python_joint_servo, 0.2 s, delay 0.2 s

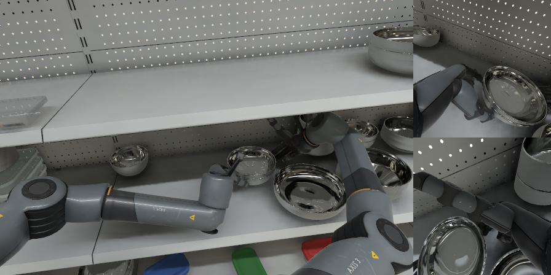R joints 36 64 -16 49 -84 74 -154, 643 -440 47, -1 77 -63, 79 -39 -48, 41, tips 124 0 31, 25 63 125, 6 53 122, -13 34 64. L joints 88 -1 -93 73 31 -70 167, 581 -305 39, 38 -65 -66, -81 -58 11, 46, tips 16 -4 123, 27 -90 125, 6 -44 72, -13 -40 63. Torso joints 664. Camera 1 -197 571, 84 -5 -54, -10 -99 -7
right.servo_j([0.622, 1.121, -0.281, 0.851, -1.462, 1.292, -2.680])
right.gripper.move(0.041)
right.move_thumb(0.124, 0.000, 0.031)
right.move_index(0.025, 0.063, 0.125)
right.move_middle(0.006, 0.053, 0.122)
right.move_ring(-0.013, 0.034, 0.064)
left.servo_j([1.539, -0.009, -1.616, 1.272, 0.540, -1.213, 2.922])
left.gripper.move(0.046)
left.move_thumb(0.016, -0.004, 0.123)
left.move_index(0.027, -0.090, 0.125)
left.move_middle(0.006, -0.044, 0.072)
left.move_ring(-0.013, -0.040, 0.063)
torso.move(0.664)

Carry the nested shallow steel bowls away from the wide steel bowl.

right.servo_j([0.633, 1.131, -0.282, 0.884, -1.461, 1.303, -2.644])
right.gripper.move(0.040)
right.move_index(0.025, 0.062, 0.125)
right.move_middle(0.006, 0.051, 0.122)
right.move_ring(-0.012, 0.034, 0.064)
left.servo_j([1.508, 0.016, -1.554, 1.303, 0.507, -1.242, 2.868])
left.gripper.move(0.043)
left.move_thumb(0.017, -0.006, 0.124)
left.move_index(0.027, -0.086, 0.125)
left.move_ring(-0.013, -0.040, 0.064)
torso.move(0.666)
